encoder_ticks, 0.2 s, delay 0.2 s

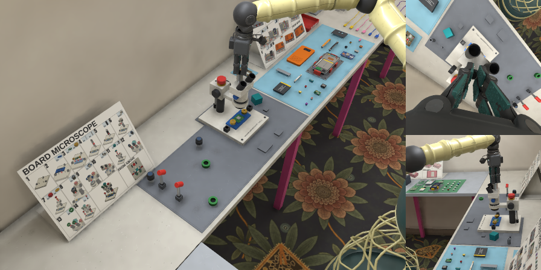R joints 123 57 61 92 -73 -88 -147, 773 -425 286, 1 1 -100, 3 100 1, 11. Torso joints 578. Camera 677 793 1204, 13 -67 -73, -98 -20 0
3446,2696,2743,3098,1221,1042,371,11,578

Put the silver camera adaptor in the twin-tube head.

3443,2697,2738,3101,1217,1050,373,7,578
